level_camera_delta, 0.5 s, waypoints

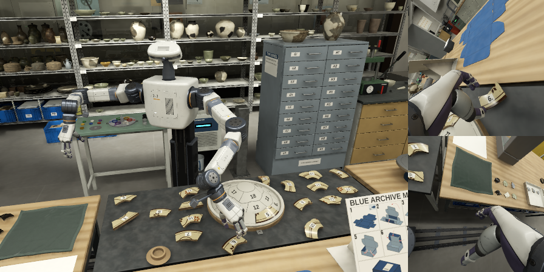R -686 643 1340, 11 94 32, -32 34 -88, 96, tips 15 -12 123, 23 106 124, 6 106 125, -10 40 66, -21 39 60. L 101 773 856, 17 98 14, -70 2 71, 51, tips 15 -14 124, 24 -80 125, 7 -80 125, -10 -40 66, -21 -39 60. Base. Camera 849, -1 40 92, 100 2 0

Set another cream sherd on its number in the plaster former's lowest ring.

R500500500t500500500i500500500r499500500l500500500 L503560500500500500499t500500500i500500500r500500500l500500499 B500500500
